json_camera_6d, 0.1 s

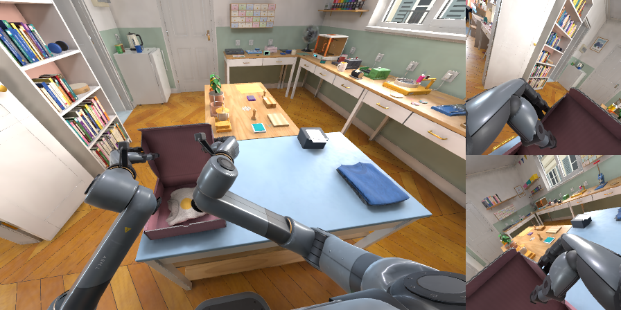R -60 -42 546, -55 -16 82, 80 -40 46, 36, tips 12 1 124, 24 55 126, 6 52 125, -13 49 120. L -301 -10 521, 26 -26 93, 96 17 -22, 37, tips 12 -1 124, 24 -57 127, 6 -53 125, -13 -52 120. Base. Head -9 43. Camera 580, 0 -73 -68
{"right": {"position": [-0.060, -0.042, 0.546], "rotation": [-0.252, -0.902, -0.349, 0.796, -0.399, 0.456], "gripper": 0.036, "thumb": [0.012, 0.001, 0.124], "index": [0.024, 0.055, 0.126], "middle": [0.006, 0.052, 0.125], "ring": [-0.013, 0.049, 0.120]}, "left": {"position": [-0.301, -0.010, 0.521], "rotation": [0.099, -0.951, -0.294, 0.961, 0.168, -0.221], "gripper": 0.037, "thumb": [0.012, -0.001, 0.124], "index": [0.024, -0.057, 0.127], "middle": [0.006, -0.053, 0.125], "ring": [-0.013, -0.052, 0.120]}, "base": [0.000, 0.000, 0.000], "head": [-0.150, 0.750]}

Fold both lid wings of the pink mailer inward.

{"right": {"position": [-0.058, -0.043, 0.546], "rotation": [-0.267, -0.892, -0.365, 0.769, -0.426, 0.477], "gripper": 0.034, "thumb": [0.012, 0.002, 0.124], "index": [0.024, 0.054, 0.126], "middle": [0.006, 0.052, 0.124], "ring": [-0.013, 0.049, 0.120]}, "left": {"position": [-0.306, -0.010, 0.521], "rotation": [0.117, -0.948, -0.297, 0.948, 0.196, -0.251], "gripper": 0.036, "thumb": [0.011, -0.001, 0.124], "index": [0.024, -0.055, 0.126], "middle": [0.006, -0.052, 0.125], "ring": [-0.013, -0.052, 0.119]}, "base": [0.000, 0.000, 0.000], "head": [-0.152, 0.750]}
